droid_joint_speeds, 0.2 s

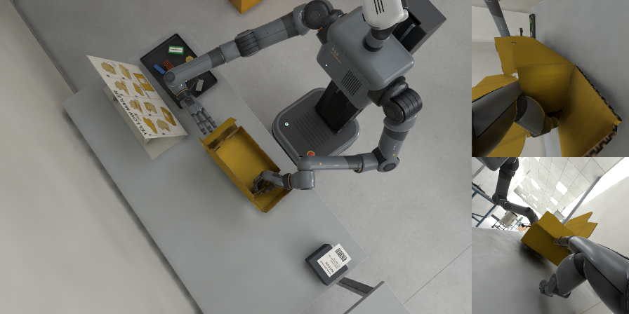R joints 47 33 -8 31 111 -99 -100, 611 -232 40, 1 66 -75, 2 75 66, 96, tips 17 22 124, 32 131 109, 6 140 112, -20 130 109. L joints 4 28 -23 113 35 -43 -70, 595 141 27, 76 8 -65, -13 99 -3, 0, tips 16 -33 123, 23 -47 124, 6 -49 123, -13 -50 120. Torso joints 614. Base. Camera 792 247 1511, -13 -18 -97, -81 58 0

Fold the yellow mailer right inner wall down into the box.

[0.00, 0.00, 0.00, -0.01, 0.00, 0.00, -0.01, 0.00, 0.000, 0.000, 0.000, 0.000, 0.000, 0.000, 0.000, 0.010, -0.002, 0.000, 0.007, -0.001, 0.00, 0.00, 0.00, 0.00, -0.01, 0.00, 0.00, 1.00, 0.006, -0.005, -0.004, 0.000, 0.000, 0.000, 0.000, 0.000, 0.000, 0.000, -0.007, 0.003, 0.000, 0.000, 0.000, 0.00]
